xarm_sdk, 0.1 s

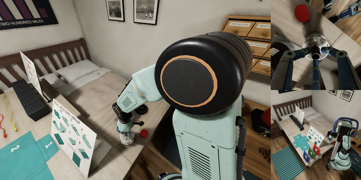R 331 134 118, -1 -1 -100, -58 82 0, 33, tips 0 -24 146, 21 12 146, -22 12 147. Base. Camera 51 181 719, 70 -26 -66, -35 -94 0
arm.set_servo_cartesian([331.1, 133.5, 118.2, 179.9, -0.8, -144.6])
arm.set_gripper_position(196)
arm.move_thumb(0.0, -23.7, 146.5)
arm.move_index(21.3, 12.4, 146.5)
arm.move_middle(-21.5, 12.3, 146.7)
base.move(0.0, 0.0, 0.0)

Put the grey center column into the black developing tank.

arm.set_gripper_position(141)
arm.move_thumb(0.0, -19.6, 146.4)
arm.move_index(17.7, 9.7, 146.5)
arm.move_middle(-16.6, 10.3, 146.7)
base.move(-0.2, 0.1, 0.0)
